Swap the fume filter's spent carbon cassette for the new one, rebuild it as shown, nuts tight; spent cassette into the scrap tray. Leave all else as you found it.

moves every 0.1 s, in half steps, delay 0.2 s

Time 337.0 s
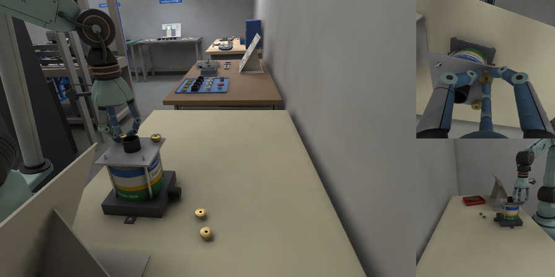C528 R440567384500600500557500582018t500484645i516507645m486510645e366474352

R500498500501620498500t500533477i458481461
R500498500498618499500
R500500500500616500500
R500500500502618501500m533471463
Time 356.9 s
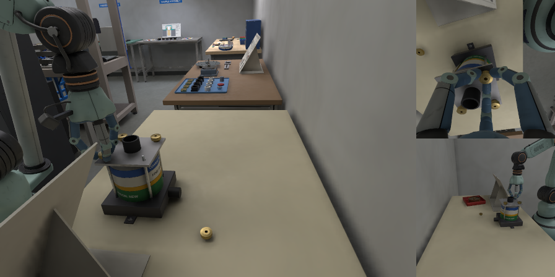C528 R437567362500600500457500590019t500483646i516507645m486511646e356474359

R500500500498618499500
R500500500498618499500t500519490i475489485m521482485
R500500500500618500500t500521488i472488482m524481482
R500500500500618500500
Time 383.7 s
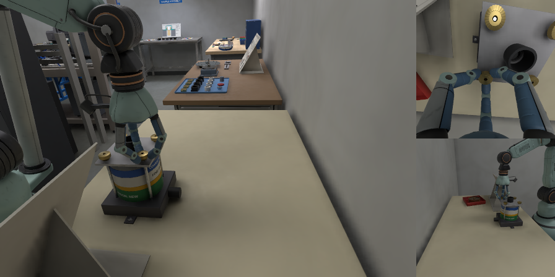C528 R460567359500600500567500575019t500482645i516508645m486509645e379474360

R499502502500622500500
R499502502498618499500
R499502502498620499500
R499502502500620500500
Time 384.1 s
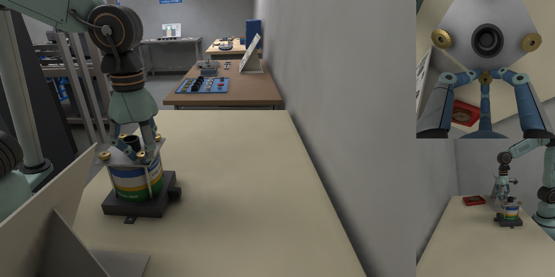C528 R460567359500600500600500495019t500482645i514509645m485508645e379474360

R499502502500618500500i477486484m525485483
R499502502500618500500
R499502502500620500500
R499502502500620500500
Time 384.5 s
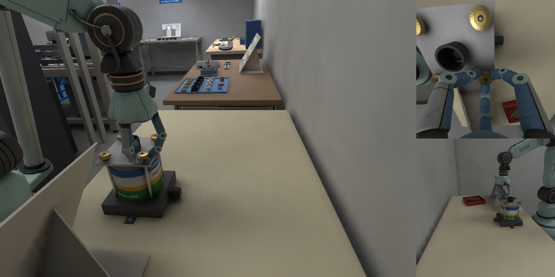C528 R460567359500600500559500420019t500482645i515509645m485508645e379474360

R499502502500618500500
R499502502500620500500
R499502502499618502500
R501502503499610502500
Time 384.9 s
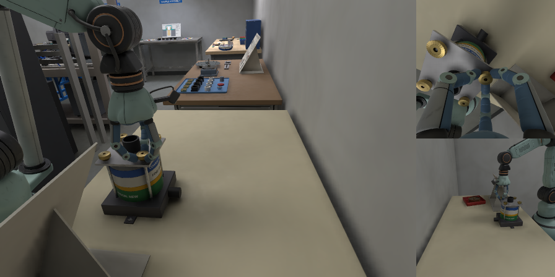C528 R460567359500600500475500403019t500482645i515509645m485508645e379474360

R501502503498570499500
R500502500498526499500
hold
hold
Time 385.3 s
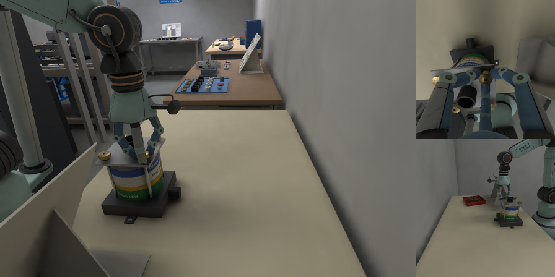C528 R460567359500600500429500429019t500482645i515509645m486508645e379474360

R501496498t500515493i481490489m518488489
R501492498500492500500t500505498i493496497m507495497
R501492498500454500500t500499500i501500500m499500500
R501494498502412501500t500499500i502501500m499501500
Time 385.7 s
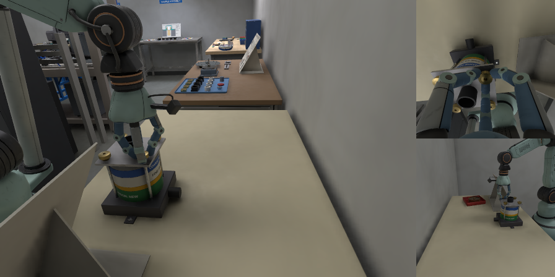C528 R460567359500600500431500428020t500482645i515509645m485509646e379474360

R501496498502394501500m500501499
R501498498501390498500
R500498500501390498500t500501499
R500500500502390501500m502500499
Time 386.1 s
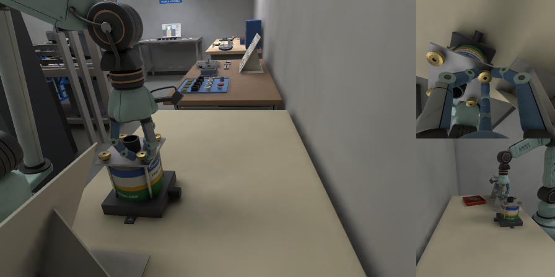C528 R460566359500600500496500400024t500479646i517510645m482509646e378474360

R500500500502390501500
R500500500500390500500t500501499
R500500500500390500500
R500500500502390501500
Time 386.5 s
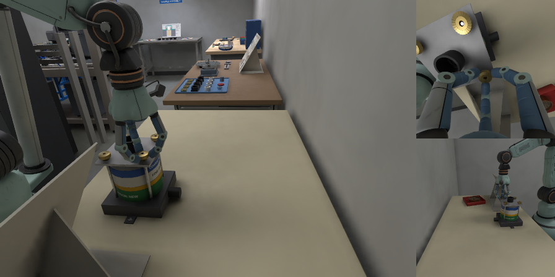C528 R460566359500600500571500429024t500479645i518510645m483510645e378474360

R501500498502390501500
R500500500500390500500
R500494500501390498500i499499499
R500488500502390501500
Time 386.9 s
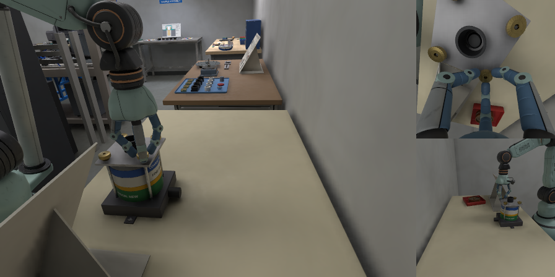C528 R460566359500600500600500504024t500480645i518511646m484510645e379474360

R500490500500390500500i499498499
R500498500500388500500t500501500
R500500500500390500500t500499501i501501501m497501501
R500500500502390501500t500497502i502502502
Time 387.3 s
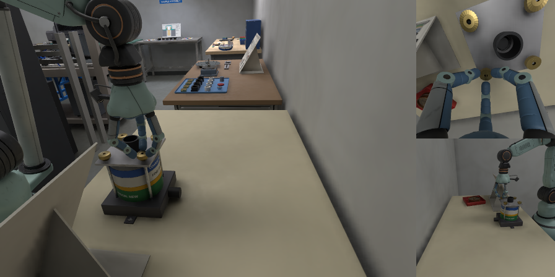C528 R460564359500600500565500576022t500481644i517509645m484510645e378474360

R500500500502390501500m496502502
R500502500500392500500i502501501
R500508500501388498500t500499500
R500512500501396498500t500504500i496498500m504498500
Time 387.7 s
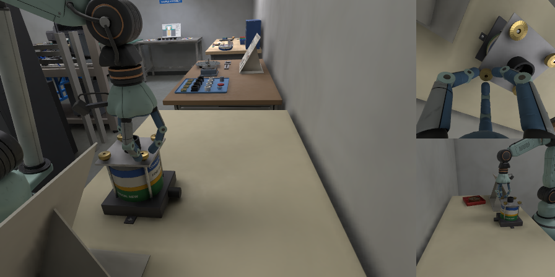C528 R460564359500600500489500599028t500478646i519511646m480511646e378474360

R500510500500436500500
R499508502m505497500
R499504502500508500500i497498499m503498499
R499502502500528500500t500509496i486492493m514492493
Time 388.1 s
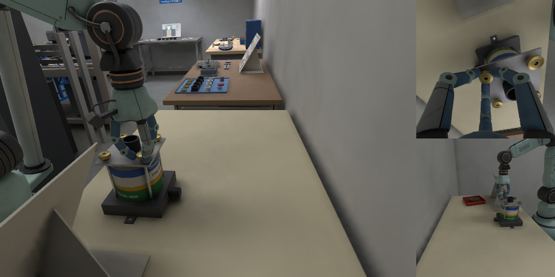C528 R460566359500600500443500582023t500481646i517510647m482510647e379474360

R500502500500566500500t500518491i476487485m523487485
R500500500500600500500t500522487i472485480m527484480
R500500500500614500500t500521488i473486481m526484481
R500500500499618502500m525484482
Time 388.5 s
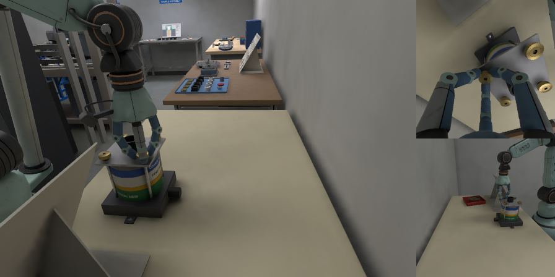C528 R460566359500600500485500599019t500482646i516507646m485509646e379474360

R500500500499620502500i473487482
R500500500498618499500
R500498500498620499500
R500498500500620500500
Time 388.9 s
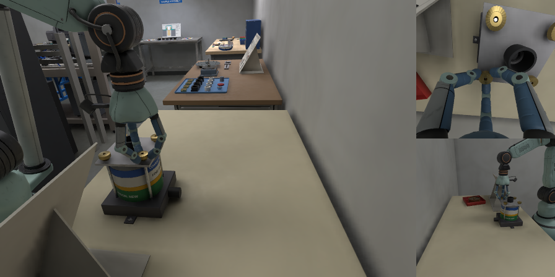C528 R460567359500600500567500575019t500483645i516507646m486510646e379474360

R500500500500618500500i472488481m524483482
R500500500500620500500
R500498500500618500500
R500500500499620502500
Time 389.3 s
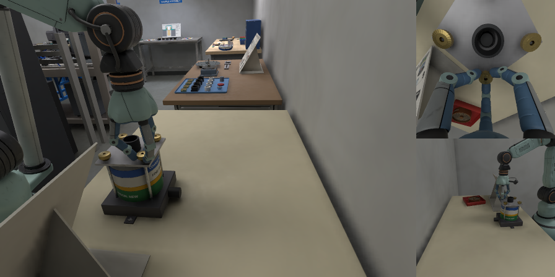C528 R460567359500600500600500495019t500483645i516508646m485509646e379474360

R500500500497618501500
R500498500498618499500
R500498500500618500500
R500500500500620500500
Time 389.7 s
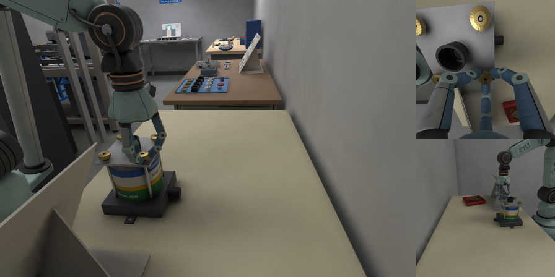C528 R460567359500600500560500420019t500483645i515508646m485509646e379474360

R500500500498620499500
R500498500498620499500
R500498500500620500500
R500500500500610500500
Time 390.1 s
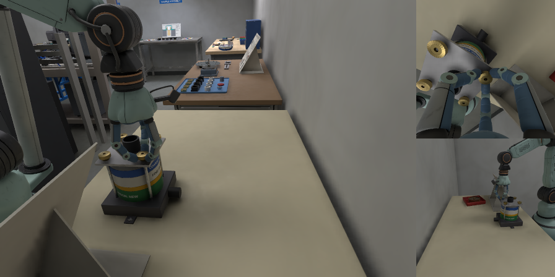C528 R460567359500600500475500403019t500483645i515508645m485509646e379474360

R500500500500568500500
R500498500500526500500i473488482m524483482
hold
hold
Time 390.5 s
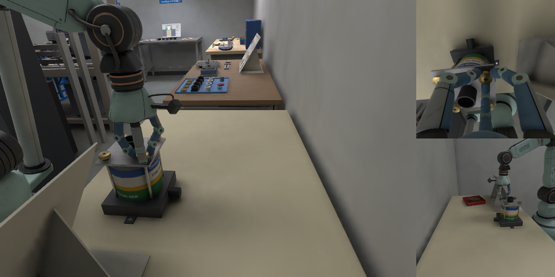C528 R460567359500600500429500429019t500483645i515508645m485509646e379474360

R500496500t500516492i479490488m519487488
R501494498500492500500t500505498i493496497m507495497
R501494498500454500500t500499500i501500500m499501500
R500496500500412500500t500497500i503501500m498502500
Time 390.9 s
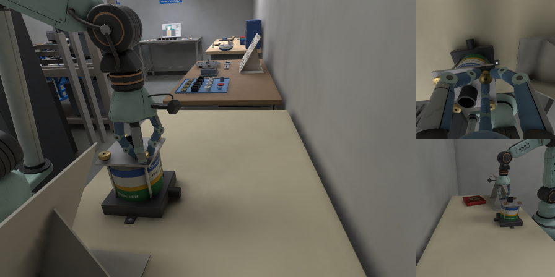C528 R460566359500600500431500428020t500482646i515509646m483509646e379474360

R500496500500394500500
R498498499500390500500m500501499
R498500499502390501500
R500502500502390501500
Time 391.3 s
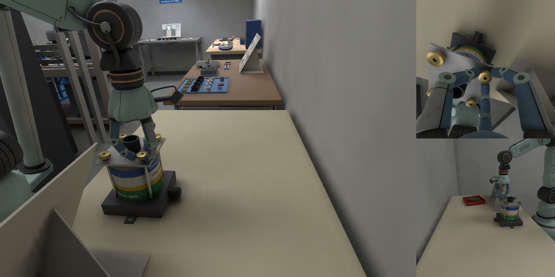C528 R460566359500600500496500400026t500479646i518510646m481510646e378474360

R500500500500390500500
R500500500500390500500
R500500500502390501500
R500500500502390501500i501501500
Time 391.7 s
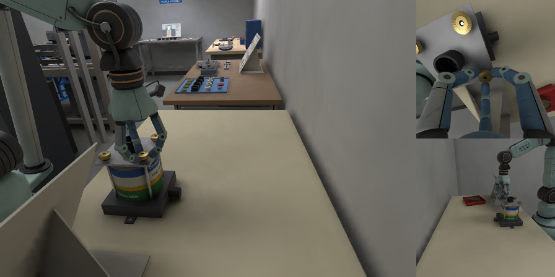C528 R460566359500600500571500429026t500479646i518510646m481510646e378474360

R500500500500390500500
R500500500500390500500
R500494500502390501500t500499500i501501500m499501500
R501488498502390501500
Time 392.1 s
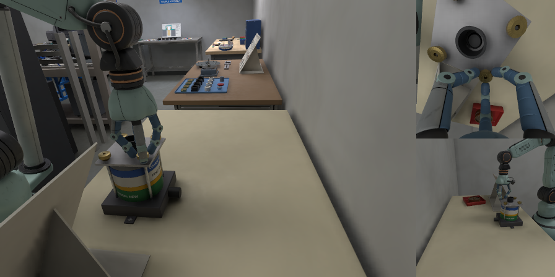C528 R460566359500600500600500504027t500479646i519511646m481510646e379474360

R500490500501392498500t500498501m499501501
R500496500501392498500
R500500500500390500500i501500501
R500500500500390500500
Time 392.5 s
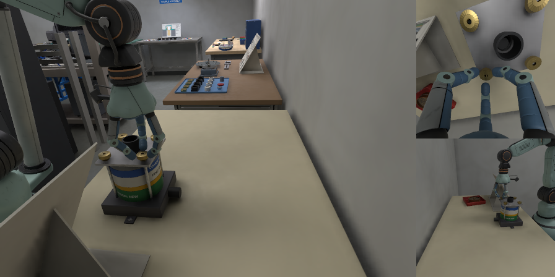C528 R460564359500600500565500576030t500477646i520511646m480511646e378474360

R500500500500390500500
R500500500500390500500
R500508500500390500500
R500514500500398500500t500505500i495497500m505497500
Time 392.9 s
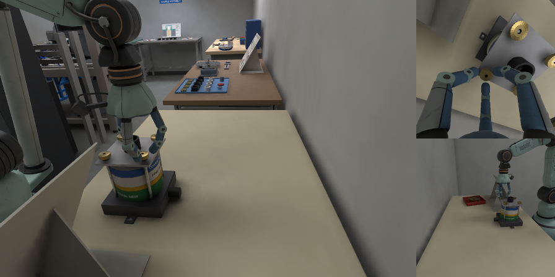C528 R460564358500600500488500599030t500477647i521511647m480511647e378474360

R499512502500434500500
R499506502t500505500i495497500m505497500
R499504502500508500500t500502499i496498498m504498498
R500502500500530500500t500509495i487493492m513493492
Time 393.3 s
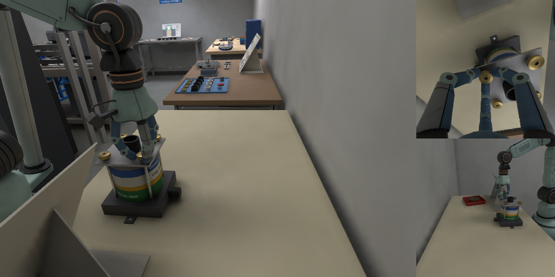C528 R460566359500600500443500582023t500481647i517509647m483509647e379474360

R500502500500566500500t500516491i479489486m521488486
R500502500500600500500t500517491i477489486m522487486
R500500500500616500500t500515492i479491488m520489488
R500500500500618500500t500517491i476489486m523487486
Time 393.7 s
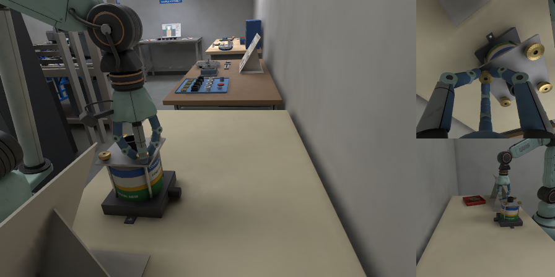C528 R460567359500600500485500599020t500482646i516507646m484509646e379474360

R500500500499618502500t500519490i474488483m525486483
R500500500499620502500t500520489i472487482m526485482
R500500500500618500500i472488482
R500500500498616499500i471490482
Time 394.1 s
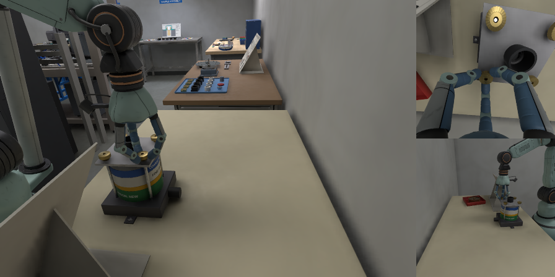C528 R460567359500600500568500574019t500483645i517506646m485509645e379474360

R502500501498618499500
R502500501500620500500
R500500500500620500500
R501500498500620500500
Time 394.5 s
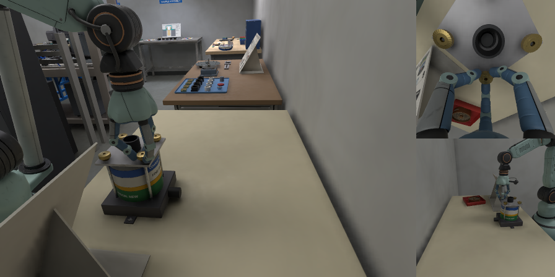C528 R460567359500600500600500496019t500483645i517506646m485509646e379474360

R501500498500620500500
R501500498500620500500i471491482m525483482
R501500498499618502500
R501500498497618501500
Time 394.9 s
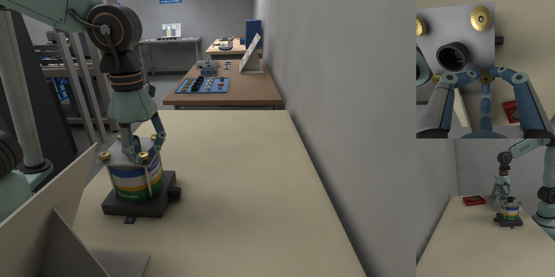C528 R460567359500600500559500419019t500483645i516506645m484509645e379474360

R499500497498618499500
R498500499498618499500
R498500499500620500500
R498500499500612500500
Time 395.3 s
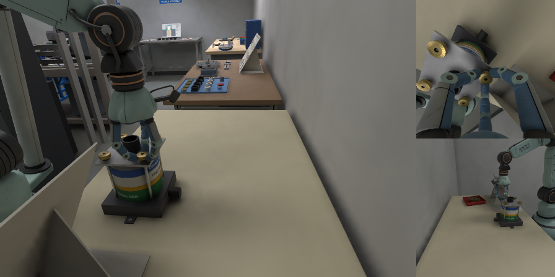C528 R460567359500600500475500403019t500483645i516508645m483508646e379474360

R498500499500568500500m528488482
R498498499499524502500i474486483m529491482
hold
R497500501500500500500i475485483m530492482
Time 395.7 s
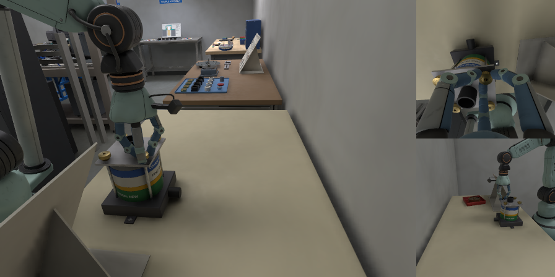C528 R460567359500600500429500429019t500483645i514511645m482504645e379474360

hold
hold
R498496499t500515493i480488488m524494488
R499494497500490500500t500505498i493496497m509498497
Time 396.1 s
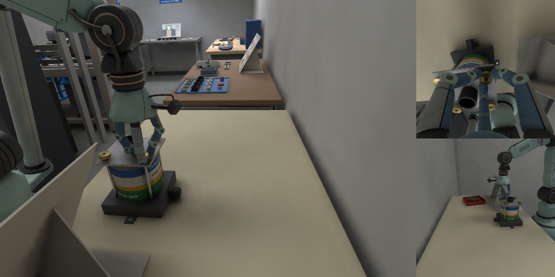C528 R460567359500600500429500430019t500484645i514510645m482505645e379474360

R499494497500452500500t500499500i501501500m499500500
R498496499500412500500t500497500i502502500m498501500
R498498499500392500500m499501499
R498498499502390501500
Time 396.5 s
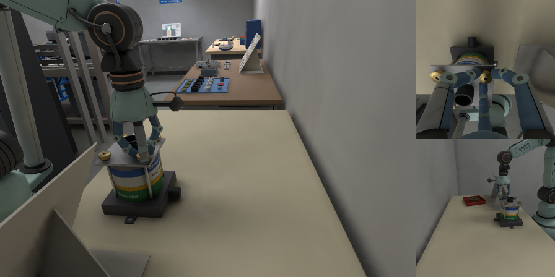C528 R460566359500600500456500410024t500481646i516511646m480506646e379474360

R500500500502390501500t500501499
R500500500500390500500
R500500500500390500500
R500500500502390501500
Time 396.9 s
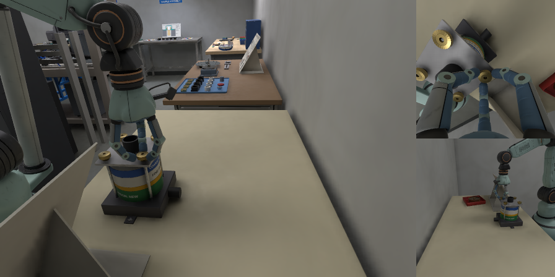C528 R460566359500600500537500407025t500479645i516512646m480507645e379474360

R501500498502388501500
R501500498503390499500
R500500500501392498500
R500498500500392500500
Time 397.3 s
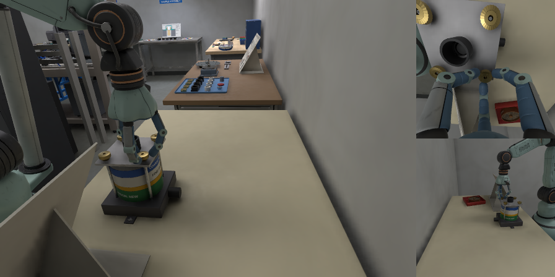C528 R460566359500600500593500464026t500479645i517512646m480507645e379474360

R500492500500390500500t500502499
R500488500500390500500
R500490500500388500500
R500496500502390501500t500499501i501500500m500501501
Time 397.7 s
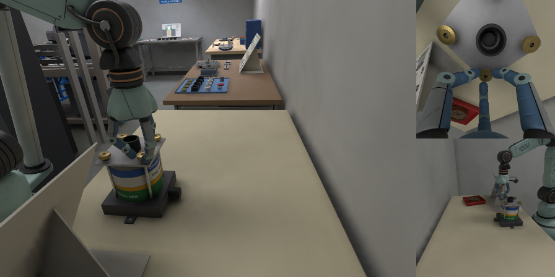C528 R460564359500600500590500544025t500481645i517512646m480507645e378474360

R500500500502390501500t500497501i502500500m500503500
R500502500500390500500t500497502i503500501m500504501
R500500500500390500500t500497501
R500500500500392500500t500498501m500502501
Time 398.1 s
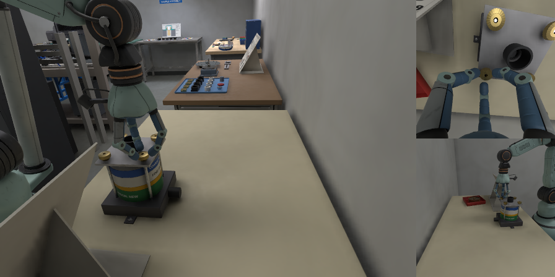C528 R460564359500600500529500596028t500479646i518512646m480509646e378474360

R500508500500390500500
R500514500500396500500t500504500i496497500m505498500
R500512500500434500500
R499508502t500505500i495497500m505498500
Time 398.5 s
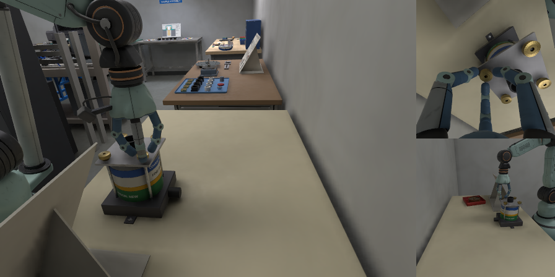C528 R460566359500600500451500587028t500478646i519512647m481511647e379474360

R499504502500508500500t500501499i497498498m503498498
R500502500500530500500t500509495i487492492m514492492
R500502500500566500500t500518491i477487485m523487485
R500500500500598500500t500521488i473485481m527484481
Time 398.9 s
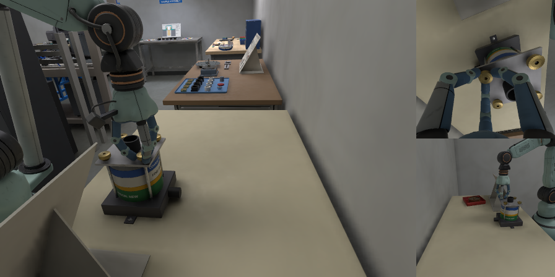C528 R460567359500600500451500587021t500481646i516509646m484509646e379474360

R500500500500614500500t500518490i475487484m523486484
R500500500500620500500t500520489i473486482m525484482
R500498500498620499500
R500498500498620499500i473487482
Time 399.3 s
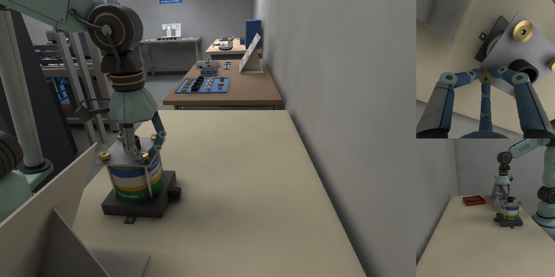C528 R460567359500600500528500596019t500483645i516508646m485509645e379474360

R500500500500618500500t500514493i479491488m519487488
R500500500500618500500t500516492i478490487m520486487
R500498500499618502500t500518491i475488485m523485485
R500498500499618502500t500520489i473486482m525484482
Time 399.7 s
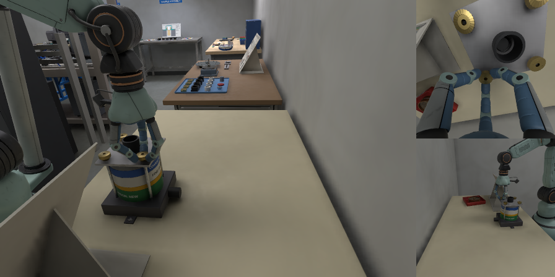C528 R460567359500600500592500538019t500482645i515509646m485509646e379474360

R500500500500620500500
R500500500498620499500
R500498500498618499500i474487482
R500498500500618500500
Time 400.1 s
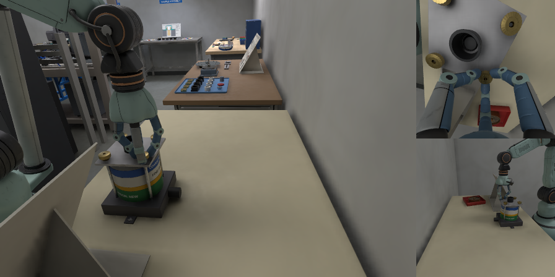C528 R460567359500600500588500452019t500482645i515508646m485508646e379474360

R500500500500620500500
R500500500500616500500
R500498500498618499500
R500498500497620501500
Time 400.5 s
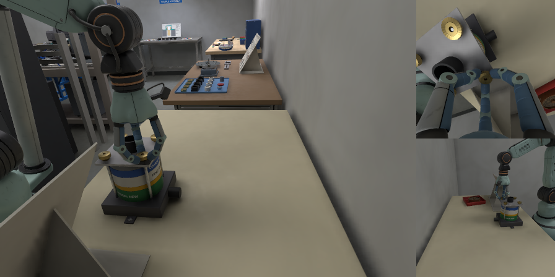C528 R460567359500600500520500402019t500483645i515509645m484508646e379474360

R500500500499620502500
R500500500500612500500
R500498500498570499500
R500498500500524500500
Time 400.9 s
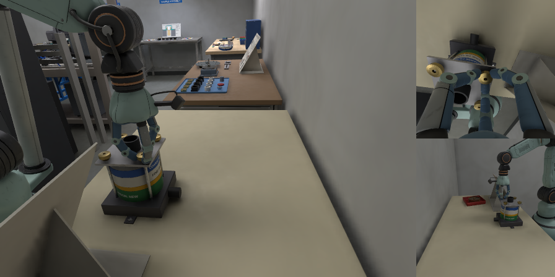C528 R460567359500600500437500422019t500483645i515509645m484508646e379474360

R500498500500504500500
Rt500518490i477488485m523486484
Rt500517491i478489486m522486485
hold
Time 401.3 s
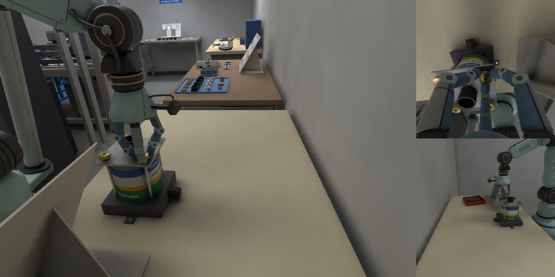C528 R460567359500600500429500429019t500482645i515509645m484508646e379474360

Rt500514493i482491490m518488489
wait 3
R500494500t500507497i490495496m510494495
R501492498500494500500t500500499i499500500m501500500
R501494498500454500500t500498500i502501500m498501500
R500496500500412500500t500498499i502501499m498501499
R500498500502394501500t500499500
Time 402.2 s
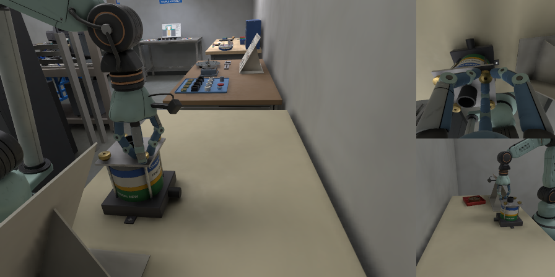C528 R460566359500600500434500425022t500481646i516510647m482509647e379474360

R498500499502390501500
R500500500503388499500
R500500500501388498500
R500500500500392500500
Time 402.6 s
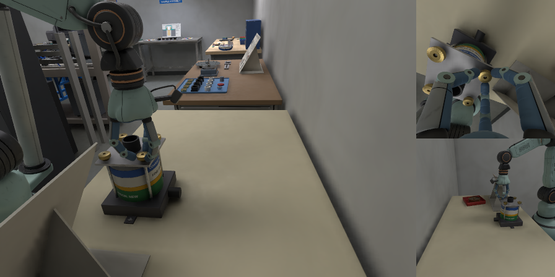C528 R460566359500600500507500400026t500479646i517510646m481510646e379474360

R500500500500390500500i501501500m499501500
R500500500502390501500
R498500499502388501500
R501500498500390500500
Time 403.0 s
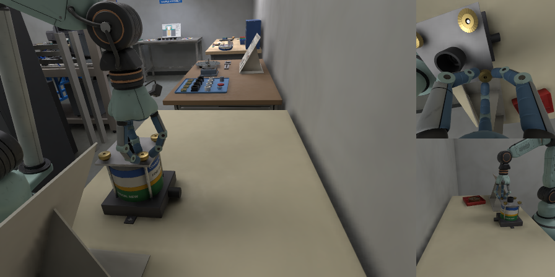C528 R460566359500600500578500437026t500479646i518511646m481510646e379474360

R500500500500390500500i501500500
R500492500500390500500t500499501i501500501m500501501
R500486500502388501500
R500490500502390501500t500498501i501500501
